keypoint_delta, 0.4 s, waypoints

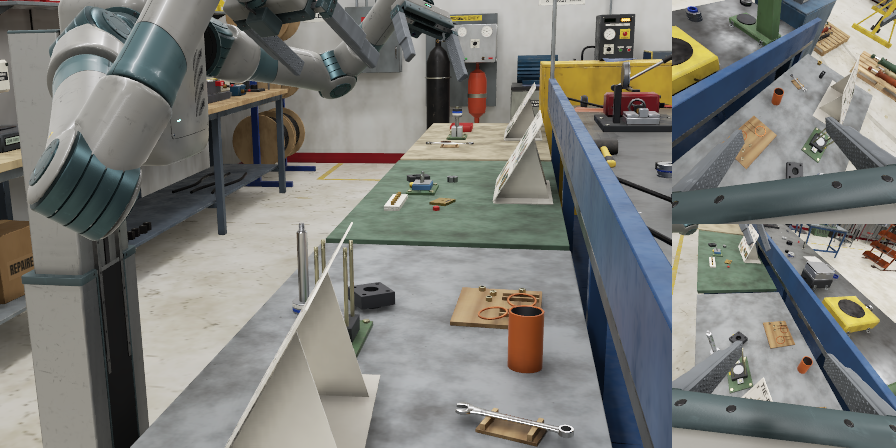R -7 40 1189, 54 59 61, 78 -8 -62, 128. L 204 69 1690, 13 68 -72, -82 -33 -46, 128. Base. Camera 561, -1 23 97, 100 3 0

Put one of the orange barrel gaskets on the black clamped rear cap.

R500500500 L522568429546536521459527555 B500500500
